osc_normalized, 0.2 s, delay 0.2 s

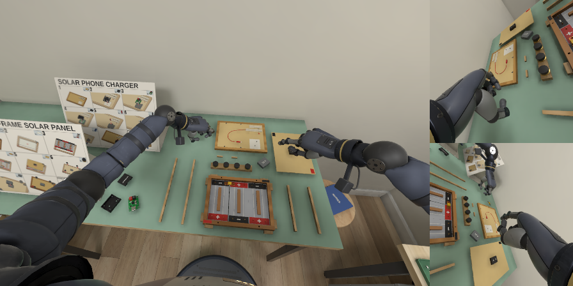R 493 -229 190, 33 8 -94, 57 78 27, 0, tips 32 78 94, 29 109 121, 5 40 64, -10 37 59, -22 38 54. L 620 115 68, 14 -4 -99, -44 89 -10, 13, tips 17 -27 106, 17 -66 108, 7 -43 74, -10 -40 66, -22 -39 59. Base. Camera 125 8 677, 62 6 -79, 10 -99 0

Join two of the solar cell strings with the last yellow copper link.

[0.000, 0.000, 0.000, 0.000, 0.000, 0.000, 1.00, 0.000, 0.000, 0.000, 0.000, 0.000, 0.000, 0.000, 0.000, 0.000, 0.000, 0.000, 0.000, 0.000, 0.000, 0.000, 0.047, 0.037, -0.014, 0.009, 0.065, 0.031, 0.74, 0.000, 0.000, 0.000, 0.000, 0.000, 0.000, 0.000, 0.000, 0.000, 0.000, 0.000, 0.000, 0.000, 0.000, 0.000, 0.000, 0.000, 0.000]
